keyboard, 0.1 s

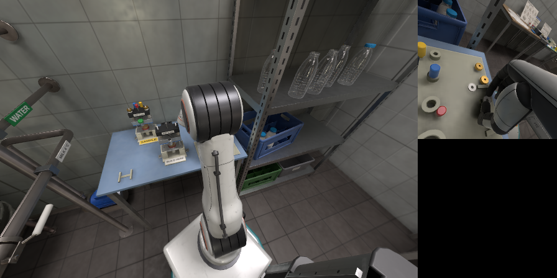R 32 650 519, 0 100 0, 95 0 -31, 5, tips 25 47 155, 26 84 157, 9 62 105, -14 57 94, -30 56 85. Base. Camera 1461, 0 70 71, 100 0 0

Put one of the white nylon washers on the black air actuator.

> x2 thumb 0 2 -1 index 0 -1 -1 middle 0 0 -3 ring 0 0 -3 little 1 0 -3
